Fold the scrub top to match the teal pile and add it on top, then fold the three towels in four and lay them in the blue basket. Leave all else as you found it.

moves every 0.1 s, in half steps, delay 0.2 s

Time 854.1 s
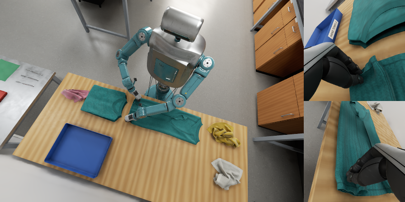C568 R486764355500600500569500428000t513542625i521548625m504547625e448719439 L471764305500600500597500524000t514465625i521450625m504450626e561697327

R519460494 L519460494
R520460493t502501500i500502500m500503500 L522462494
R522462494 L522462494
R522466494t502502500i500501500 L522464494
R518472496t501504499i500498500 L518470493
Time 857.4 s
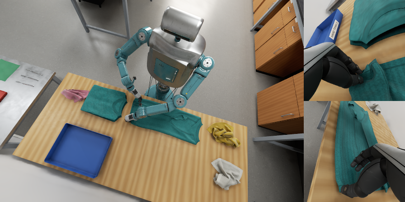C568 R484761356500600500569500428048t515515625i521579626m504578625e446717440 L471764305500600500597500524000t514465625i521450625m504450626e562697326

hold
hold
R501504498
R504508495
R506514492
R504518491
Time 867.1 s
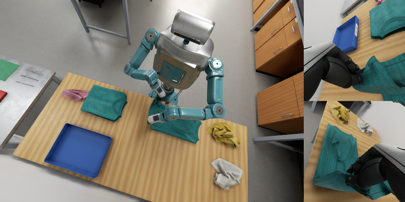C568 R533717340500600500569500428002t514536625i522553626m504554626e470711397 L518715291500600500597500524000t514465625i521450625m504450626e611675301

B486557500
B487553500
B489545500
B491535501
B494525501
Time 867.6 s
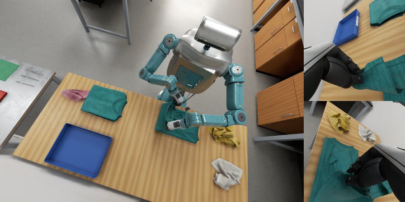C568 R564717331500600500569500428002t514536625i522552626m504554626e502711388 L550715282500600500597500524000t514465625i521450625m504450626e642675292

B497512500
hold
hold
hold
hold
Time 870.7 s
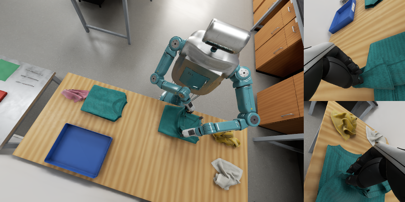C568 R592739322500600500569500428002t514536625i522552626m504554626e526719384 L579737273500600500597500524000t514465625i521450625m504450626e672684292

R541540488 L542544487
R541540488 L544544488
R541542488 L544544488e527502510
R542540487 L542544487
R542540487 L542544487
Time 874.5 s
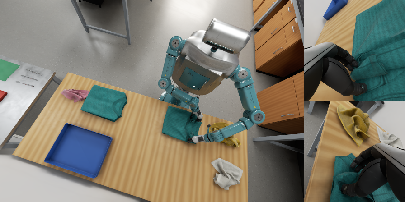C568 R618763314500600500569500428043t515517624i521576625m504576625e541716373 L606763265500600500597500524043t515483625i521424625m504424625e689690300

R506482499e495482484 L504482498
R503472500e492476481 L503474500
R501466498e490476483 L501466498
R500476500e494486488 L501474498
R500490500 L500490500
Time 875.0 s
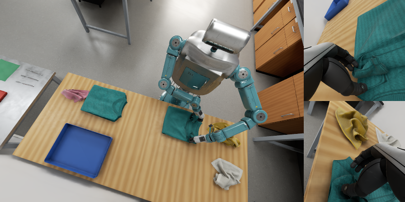C568 R619759314500600500569500428043t515517624i521576625m504576625e540712368 L608759264500600500597500524043t515483625i521424625m504424625e691687300

hold
hold
hold
R494498498 L496496505
R487494498 L490492510
R481488496 L484488518
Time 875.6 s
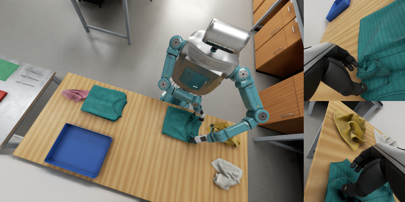C568 R619756314500600500569500428043t515517624i521576625m504576625e539710367 L608756264500600500597500524043t515483625i521424625m504424625e692686300

R476484495 L479486525
R473486493e473480493 L478486526
R472488491498500499500e468472489 L478488526
R472494491495498494500e463484503 L478494526502502494500
R473498493490496487500 L479498525502504487500
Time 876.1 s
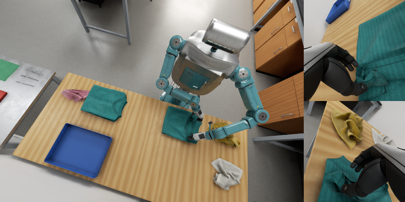C568 R614753313500600500569500428043t515517624i521576625m504576625e534707366 L604753269500600500597500524043t515483625i521424625m504424625e691686299

R473500493483494482500 L481500523503506482500
R473502493480494480500 L482500521505508479500
R476504492481492478500 L484502518505508479500
R479504492483492480500 L485502516504508481500
R485504494485494484500 L489502514503506482500
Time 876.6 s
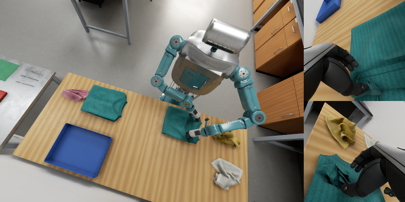C568 R607752310512599488571483432043t515517624i521576625m504576625e524708372 L599752276513599502597487520043t515483625i521424625m504424625e684686296

R489502494490496487500 L493500510502504487500
R494502498495498494500 L496502505
hold
L500500500
hold
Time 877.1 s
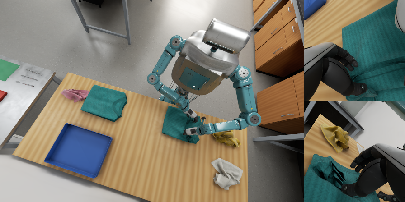C568 R604752308526594478571466438043t515517624i521576625m504576625e518709378 L597752279526597504595474515043t515483625i521424625m504424625e676686294

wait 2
R502502497t500495500i500505500m500506500 L504504498500502500500t500505500i500495500m500494500
R506506495500496500500t500491500i500509500m500509500 L507510498500504500500t500509500i500491500m500491500
R509512494500494500500 L510516497500506500500
R508516493500492500500 L511520496500506500500
R505522496 L508522499500504500500
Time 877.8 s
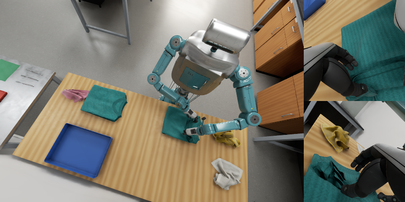C568 R605753308526594478572466439051t515514625i521580625m504580626e518709377 L597753279526597503596474514051t515486625i521420625m504420625e677687294

R504524498 L506524499500502500500
R503524500 L501524498500502500500
R501524498 L501524498
R507518498 L508518499
R515510496 L515510496
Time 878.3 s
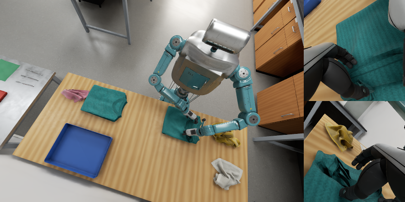C568 R606759307527594479574466442061t515509624i521585625m504584625e520709375 L599759278526597503596474510061t515491625i521415625m504415625e677689295

R522504494 L522504494
R523502492 L525502493
R525500493 L525500493
R522500494 L522500494e516488502
R519498494 L519500494
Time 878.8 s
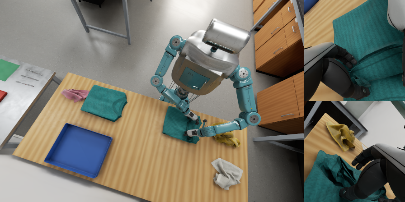C568 R610761305527594479574466442061t515509624i521585625m504584625e525710374 L603762277526597503596474510061t515491625i521415625m504415625e680689296

R514500495 L514500495
R508500499
L503500500
hold
hold
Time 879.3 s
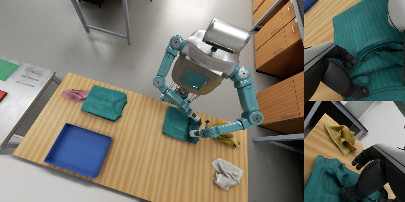C568 R615761304527594479574466442061t515508624i521585625m504584625e529711372 L607762276526597503596474510061t515491625i521415625m504415625e683688297

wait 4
R504500498 L504500498
R511500498 L508500496
R517500498 L514500495
R520500497 L518500496
R522498497 L521498495
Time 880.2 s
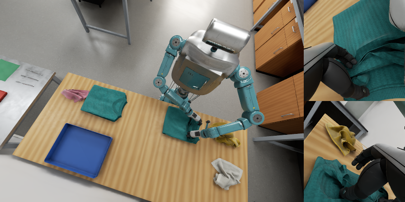C568 R616761304527594479574466442061t515508624i521585625m504584625e530711372 L609762275526597502596474510061t515491625i521415625m504415625e684687297

R522496494 L521494495
R522492494 L519492494
R519490494 L519490494
R521490495 L520490493
R522492494 L520492493
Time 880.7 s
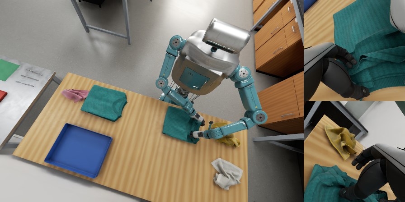C568 R622760302527594479574466442061t515508624i521585625m504584625e535712370 L614760274526597503596474510061t515491625i521415625m504415625e688686298

R520496493 L522496494
R522498494 L522500494
R522502494 L522502494
R522504494 L522504494
R521506495 L522506494
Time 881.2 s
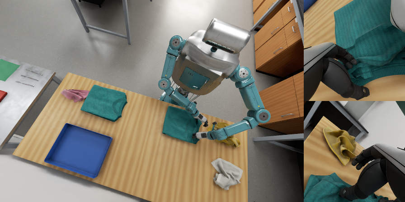C568 R628759301527594479574466442061t515508624i521585625m504584625e540711368 L620759272526597503596474510061t515491625i521415625m504415625e692684299

R521506495 L520508493
R516506495 L516508495
R512506497 L512506497
hold
hold
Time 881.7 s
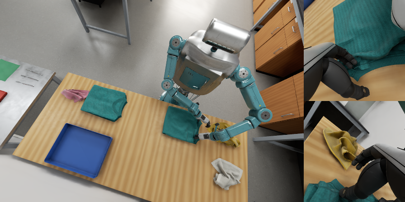C568 R633760299527594479574466442061t515508624i521585625m504584625e546711367 L625761271526597503596474510061t515491625i521415625m504415625e695684301

hold
hold
R504502498 L504502498
R511502496 L510504497
R516504495 L515504496
R519504494 L521504495
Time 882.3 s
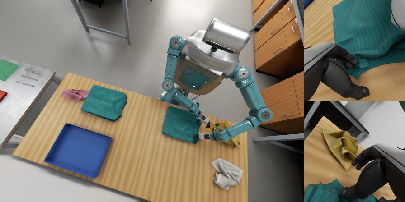C568 R634761299527594479574466442061t515508624i521585625m504584625e547711367 L626761270526597503596474510061t515491625i521415625m504415625e696684301

R522504494 L522502494
R522502494 L522500494
R521494495 L520496493
R516488495 L518490493
R514484495 L512484497
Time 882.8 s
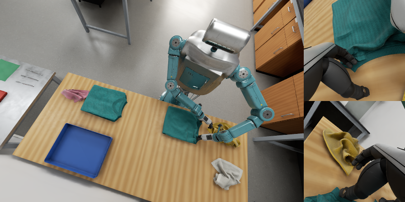C568 R639762297527594479574466442061t515508624i521585625m504584625e553710366 L632762269526597503596474510061t515491625i521415625m504415625e698683302

R508480496 L508480499
R506478499 L507478498
R504478501 L504478498
R503482500 L503482500
R501486498 L500486500
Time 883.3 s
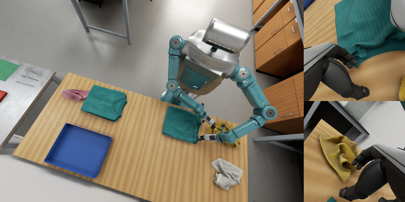C568 R642757297527594479574466442061t515508624i521585625m504584625e555709364 L635757268526597502596474510061t515491625i521415625m504415625e701680304

hold
L500498500
hold
hold
R489488504502504501500t500495500i500505500m500506500 L499490502500494503500t500505500i500494500m500494500
R477476511503510502500t500489500i500511500m500511500e473504503 L496478505498488506500t500511500i500489500m500489500
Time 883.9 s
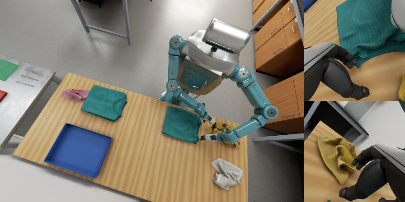C568 R642754297527594479574466442061t515508624i521585625m504584625e555708364 L635754268526597503596474510061t515491625i521415625m504415625e702679304

R462462514505518506500t500486500i500516500m500516500e462502501 L494464505497482510500t501515500i500484500m500484500
R451454516507522508500t500485499i500514500m500517500e452492497 L491458508498478513500t501516498i500485499m500483500
R442456517508526509500t500489498e451486496 L490460510498476513500t501511498
R440464518510526507500i500505499e450480493 L488464509497476510500i500496499m500494500
R434474518511526506500e451484499 L487472510498480509500
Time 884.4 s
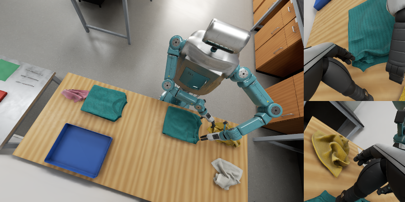C568 R633745300520596480566472430095t515492624i521603625m504603626e547708364 L633747270517598504595482525096t515508624i521397625m504397625e706676306

R430480518511526506500e449482502 L487476510497482508500i500499500
R430482518511526506500e448476499 L486480512498484506500
R430484518511526506500e452482504 L486482512498486506500
R426486515511524506500e456490512 L486484512496486505500
R425488514511524506500e459494515 L486484512496486505500
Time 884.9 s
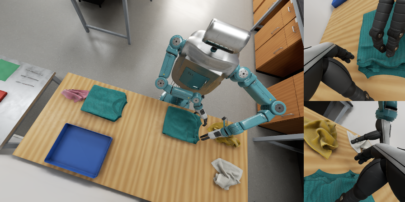C568 R614739305510598485548482414096t515488623i521606624m504606626e533703364 L629740273509599504590490542096t516512623i521394624m504394625e710673309

R426490512510524503500e461494516 L486488512496486505500
R426492512510524503500e462494517 L486490512498486506500
R424492511509524504500e462492517 L486490512499488504500
R424494511509522504500e464490518 L486492512498488503500
R426496510509522504500e468498523 L484494511496488505500
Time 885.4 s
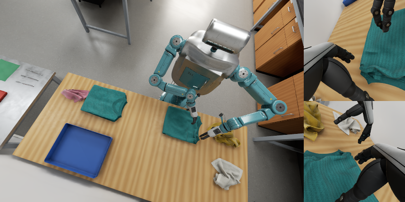C568 R594736309505600492527491404096t515488623i521606624m504606626e521702369 L625736276504600502584496553096t516512623i521395624m504394625e711672310

R428496509509522504500e472504524 L486496512496488505500
R441500506508518503500 L490498510498490503500
R458500503505512504500 L492500507499492502500
R479500502503506502500 L496500502
R493500500
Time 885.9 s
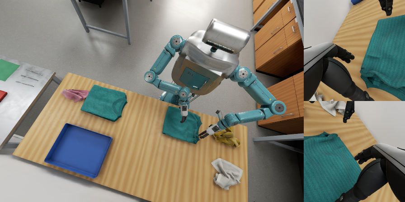C568 R575735312501600499508499400096t515488623i521606624m504606626e512701375 L622735278501600500578500562096t516512623i521395624m504394625e711673310

L500500500
R500500500
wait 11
R498500499 L498500499 B500499501
R498500499500502500500 L497500498500502500500 B500498503
R496500499 L494500495 B499497505
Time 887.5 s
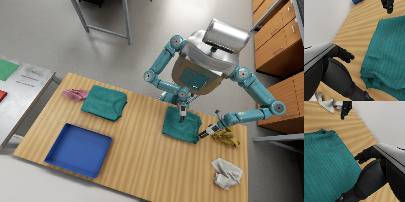C568 R574735312500600500507500400096t515488623i521606624m504606626e511701376 L621735279500600500578500563096t516512623i521395624m504394625e710674309

R496500499500502500500 L493500492500502500500 B498497506
R495500496500504500500 L492500491500504500500 B498497507
R495500496500504500500 L489500492 B498496508
R494500495500504500500 L487500490502504501500 B498495510
R491500498500504500500 L488500489500504500500e490498490 B498494512
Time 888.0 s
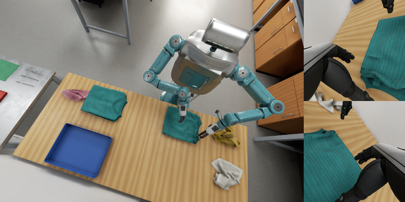C568 R573735312500600500507500400096t515488623i521606624m504606626e511701375 L621735279501600500578500563096t516512623i521395624m504394625e710675311

R492500497500506500500 L487500488499506502500 B498493513
R491500496500506500500 L484498485499506502500 B497493514
R489500494500506500500 L482500484500506500500 B497492515
R489500494500506500500 L480500483500506500500 B497491516
R489500494500506500500 L479500482500508500500 B496491517
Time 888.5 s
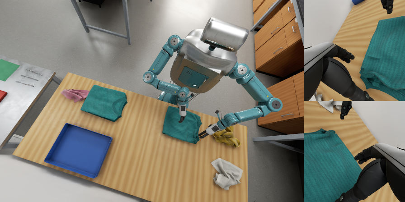C568 R573735312500600500507500400096t515488623i521606624m504606626e510701373 L621735279500600500578500563096t516512623i521395624m504394625e709675316

R486500495500508500500 L478500483500508500500 B496491518
R486500495500508500500 L479500482500508500500 B496490519
R488500493500508500500 L478500479500508500500 B496490520
R486500492500510500500 L475498479500508500500 B496489521
R486500492500510500500 L475500479500508500500 B496489522
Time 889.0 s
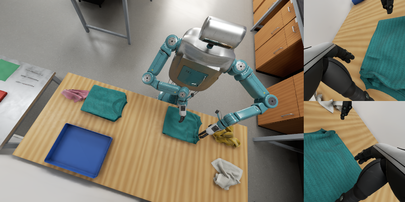C568 R573735312500600500507500400096t515488623i521606624m504606626e508701371 L621735279500600500578500563096t516512623i521395624m504394625e706677322

R485500494500508500500 L474500478500510500500 B495489522
R485500494500510500500 L472500477500510500500 B495488523
R485500494500510500500 L472500477498510499500 B495488523
R483500492500510500500 L472500477498508499500 B496488523
R484500491499510502500 L473500475499508502500 B496488524
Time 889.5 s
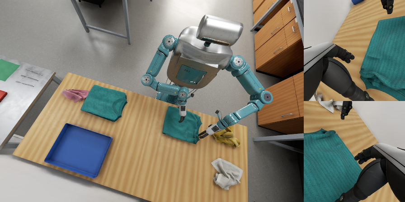C568 R574735312500600500507500400096t515488623i521606624m504606626e506701368 L621735279500600501578500563096t516512623i521395624m504394625e702679330

R484500491499510502500 L473500475499510502500 B495487524
R483500492500510500500 L472500477500510500500 B495487524
R482500494500510500500 L472498477500510500500 B495488524
R484500491500510500500 L473500475500510500500 B495488523
R486500492500508500500 L475502477500510500500 B495488523
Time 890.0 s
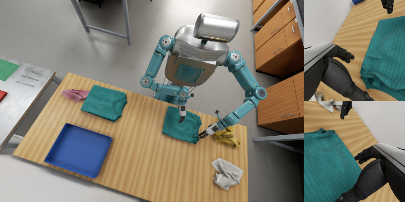C568 R573735312500600500506500400096t515488623i521606624m504606626e505701364 L621735279500600500578500563096t516512623i521395624m504394625e696681338

R485500494500508500500 L472500477500510500500e468496479 B495488523
R485500494500510500500 L472498477500508500500 B496489523
R486500492500510500500 L474500478498508499500 B496489522
R486500492500508500500 L477502478499508502500 B496489521
R485500494500508500500 L475500479499508502500 B496489521
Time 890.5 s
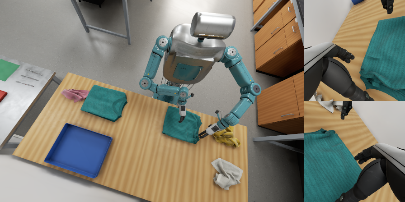C568 R573735312500600500507500400096t515488623i521606624m504606626e503701360 L621735279500600501578500563096t516512623i521395624m504394625e688681345

R486500495500508500500 L476498482500508500500 B496490520
R489500494500508500500 L479500482500508500500 B496490519
R489500494500508500500 L482500481500508500500 B496490518
R489500494500508500500 L480500483498508499500 B496491517
R489500494500506500500 L479500485498506499500 B497492516
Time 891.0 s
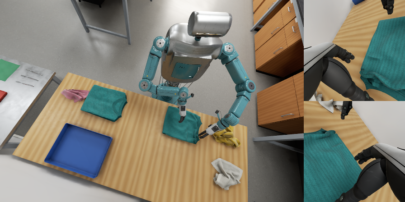C568 R573735312500600500507500400096t515488623i521606624m504606626e502701357 L621735279500600500578500563096t516512623i521395624m504394625e681682351

R491500496500506500500 L484500485500506500500 B497493515
R491502496500506500500e494494498 L486500485500506500500 B497493513
R492500497500504500500 L485500486500504500500 B497494512
R492500497500504500500 L487500488500504500500 B498494511
R494500495500504500500 L490500490500504500500 B498495510
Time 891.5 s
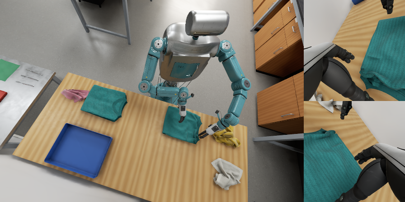C568 R573735312500600500507500400096t515488623i521606624m504606626e501701354 L621735279500600500578500563096t516512623i521395624m504394625e674682355

R494500495500504500500 L492500491500504500500 B498496508
L492500494 B499497507
R497500500500502500500 L494500495500502500500 B499497505
R497500498 B499498504
L497500498
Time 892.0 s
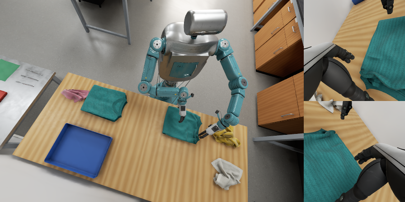C568 R573735312500600500507500400096t515488623i521606624m504606626e501701352 L621735279500600500578500563096t516512623i521395624m504394625e670682357

R500500500
hold
hold
hold
hold
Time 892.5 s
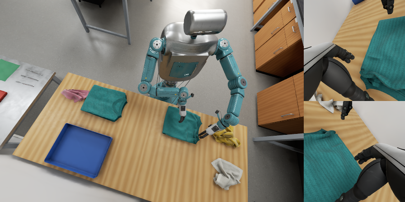C568 R573735312500600500507500400096t515488623i521606624m504606626e501701352 L621735278500600500578500563096t516512623i521395624m504394625e669682357

R497502500500504500500 L491502506500502500500
R493504500500506500500 L480504513500506500500
R488508499500510500500 L470508520500508500500
R484510498500514500500 L462512524500510500500
R483514500500516500500 L458516526500512500500
R483516500500518500500 L460516527500514500500
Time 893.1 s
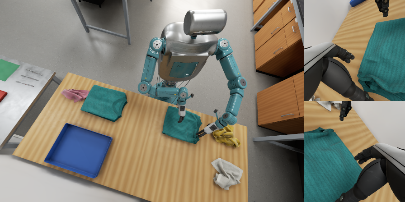C568 R572736312500600500503500400096t515488623i521606624m504606626e500701352 L617736281500600500580500560096t516512623i521395624m504394625e669683357

R484518501500518500500 L460518527500514500500
R486520499500518500500 L461520526500514500500
R486524499499518502500 L461524526500516500500
R486528499499520502500 L462526524500516500500
R487532500500522500500 L465530521500516500500
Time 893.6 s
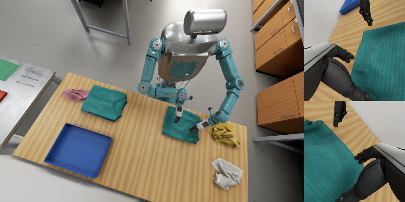C568 R567740312501600500486500401096t515488623i521606624m504606626e500704355 L606740288500600500587500550096t516512623i521395624m504394625e667686358

R488534499500522500500 L467532521502518501500
R488540499500524500500 L473538520502520501500
R490544500500526500500 L476542515500520500500
R494548501500524500500e517516510 L484546511500518500500
R497550500500520500500e517514508 L491546506500516500500
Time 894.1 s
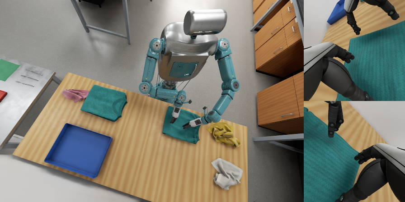C568 R564749311500600500466500406096t515488623i521606624m504606626e503709357 L597749294500600500594500535096t516512623i521395624m504394625e661691357

R498552499500512500500 L496548502
R498550499 L500546500
R500540500 L500536500
R500528503 L500526500
R500514500 L500514500
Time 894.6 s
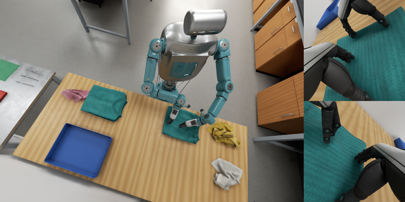C568 R563763311500600500453500412096t515488623i521606624m504606626e506714360 L595762296500600501597500524096t516512623i521395624m504394625e654697358

hold
hold
hold
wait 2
Rm501500499
hold
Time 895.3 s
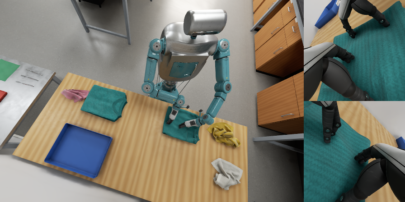C568 R563767311500600500453500412096t515488623i521606624m504607625e507715362 L595765296500600500597500524096t516512623i521395624m504394625e652699358

hold
hold
hold
Rm500499501
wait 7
Rm499500500
hold
hold
hold
hold
hold
Rm501500500
hold
R500502500 L500502500
R500504500 L500504500
R500506500 L500506500
hold
L500502500
Rt501500500
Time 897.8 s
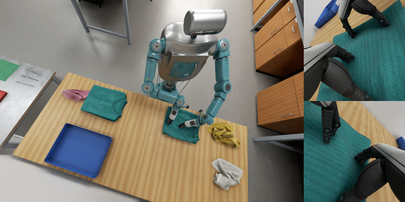C568 R563767311500600500453500412096t515488623i521606624m504607625e507715362 L595766296500600500597500524096t516512623i521395624m504394625e652699358

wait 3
R498502493500494500500m500499500 L500500497500496500500
R493502482500488500500t500500499 L498500496500488500500e510494500
R489502474500482500500 L498502496500482500500
R485502469500478500500t500501499 L498500493500478500500
R485502466500478500500t500504501m500501500 L496500495500478500500
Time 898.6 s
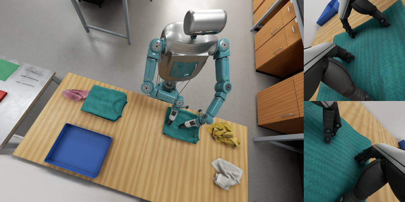C568 R562767309500600500458500409096t516488622i521606624m504605625e506714361 L594766295500600500595500530096t516512623i521395624m504394625e652698358

R486502465500478500500t500506502 L495500494500478500500
R488500466500476500500 L495502494500476500500
R488500466501476498500m500502500 L495500494500476500500
R488502466501478498500e480480490 L494500495500478500500
R489502467498478499500e483480490 L494500495500478500500
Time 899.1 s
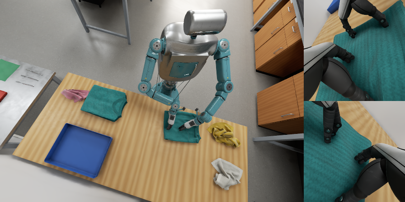C568 R558767300499600500479500402096t516492623i521606624m504605625e500711359 L593766294500600500587500550096t516512623i521395624m504393625e655698359

R491502468500476500500i500499500 L494500498500478500500
R493500472500476500500 L494500501498476499500
R495502476500478500500 L494500505498476499500
R495502479500478500500 L494502508500478500500
R498500479500476500500m500502500 L494502508502478501500
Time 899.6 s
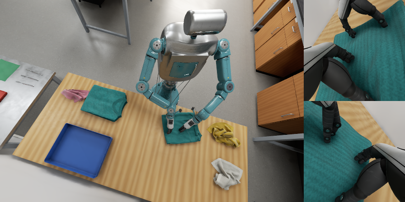C568 R556767292500600500500500400096t516493623i521605624m504606625e496706357 L592766293500600500574500567096t516512623i521395624m504393625e657698359

R498502479500476497500i500499500 L494500508500476500500
R500502480500478497500i500498500 L494500508500476500500
R498500479500478500500i500497501 L492500507500476500500
R500502480500476500500i500496501 L491500506500478500500
R502502481500476500500i500494502 L492502507500478500500
